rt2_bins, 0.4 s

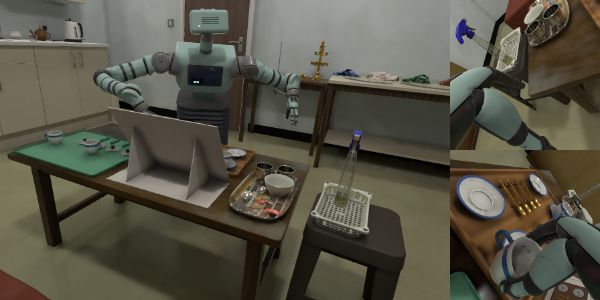R 501 -232 91, 1 0 -100, 23 97 0, 52, tips 13 8 105, 17 72 105, 3 73 105. L 450 419 165, 0 0 -100, -100 0 0, 81, tips 13 11 103, 18 -89 104, 3 -89 105. Base. Camera 1735 -55 497, -93 11 -36, 10 99 6

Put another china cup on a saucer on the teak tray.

0 112 152 128 127 128 207 136 128 128 128 128 128 128 128 128 128 128 128 128 128 128 128 0 128 128 128 128 128 128 128 128 128 128 128 128
